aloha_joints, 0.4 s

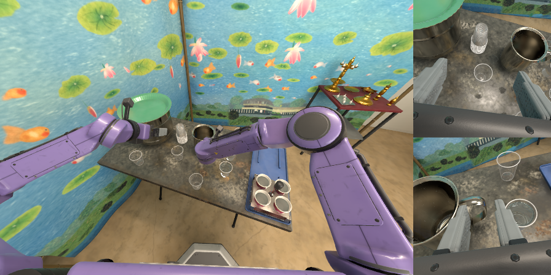R joints 113 0 45 93 32 82 105, 612 -44 179, 79 -28 -55, -33 -94 0, 36. L joints 90 77 99 131 41 73 29, 534 236 323, 73 -16 -67, -21 -98 1, 94. Torso joints 750. Base. Head 2 47. Camera 130 3 716, 68 2 -73, 3 -100 0
[1.569, 1.339, 1.727, 2.278, 0.724, 1.270, 0.502, 1.00, 1.971, -0.008, 0.780, 1.620, 0.560, 1.431, 1.824, 0.39, 0.750, 0.000, 0.000, 0.000, 0.030, 0.820]

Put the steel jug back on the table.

[1.569, 1.339, 1.727, 2.278, 0.724, 1.270, 0.501, 1.00, 2.143, 0.087, 0.923, 1.731, 0.765, 1.481, 1.636, 0.39, 0.750, 0.000, 0.000, 0.000, 0.030, 0.820]
